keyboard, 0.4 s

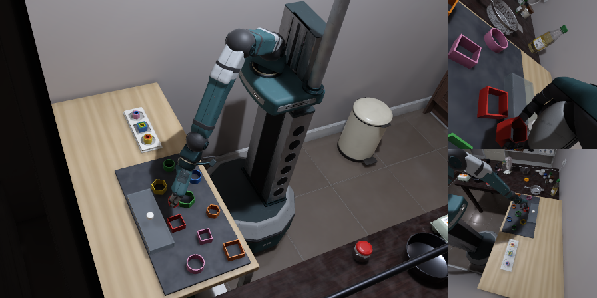R -13 1395 1020, -25 97 5, -22 -1 -97, 19, tips 15 22 124, 15 70 125, 7 43 69. Base. Camera 2287, 9 73 67, 99 -12 0

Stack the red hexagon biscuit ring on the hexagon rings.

> a42 w104 e9 x15
